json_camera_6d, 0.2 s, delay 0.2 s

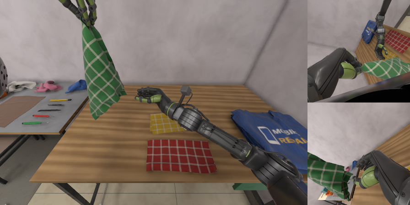R -60 -33 490, -99 -8 10, 12 -60 79, 29, tips 15 25 124, 21 69 126, 4 69 125, -12 70 121, -28 72 109. L -192 -234 338, 14 48 87, -98 -3 18, 0, tips 12 -45 123, 22 -48 125, 5 -53 128, -13 -47 122, -28 -49 109. Base. Head 0 36. Camera 1295, 0 -80 -60
{"right": {"position": [-0.060, -0.033, 0.490], "rotation": [0.002, -0.796, -0.606, 0.124, -0.601, 0.790], "gripper": 0.029, "thumb": [0.015, 0.025, 0.124], "index": [0.021, 0.069, 0.126], "middle": [0.004, 0.069, 0.125], "ring": [-0.012, 0.070, 0.121], "little": [-0.028, 0.072, 0.109]}, "left": {"position": [-0.192, -0.234, 0.338], "rotation": [-0.115, 0.878, -0.464, -0.983, -0.033, 0.181], "gripper": 0.000, "thumb": [0.012, -0.045, 0.123], "index": [0.022, -0.048, 0.125], "middle": [0.005, -0.053, 0.128], "ring": [-0.013, -0.047, 0.122], "little": [-0.028, -0.049, 0.109]}, "base": [0.000, 0.000, 0.000], "head": [0.000, 0.628]}

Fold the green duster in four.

{"right": {"position": [-0.083, -0.037, 0.497], "rotation": [0.002, -0.797, -0.604, 0.099, -0.601, 0.793], "gripper": 0.029, "thumb": [0.015, 0.024, 0.124], "index": [0.021, 0.069, 0.126], "middle": [0.004, 0.069, 0.125], "ring": [-0.012, 0.070, 0.121], "little": [-0.028, 0.072, 0.109]}, "left": {"position": [-0.193, -0.234, 0.338], "rotation": [-0.117, 0.878, -0.464, -0.983, -0.035, 0.182], "gripper": 0.000, "thumb": [0.020, -0.083, 0.100], "index": [0.018, -0.027, 0.113], "middle": [0.005, -0.036, 0.118], "ring": [-0.013, -0.047, 0.122], "little": [-0.028, -0.048, 0.109]}, "base": [0.000, 0.000, 0.000], "head": [0.000, 0.630]}
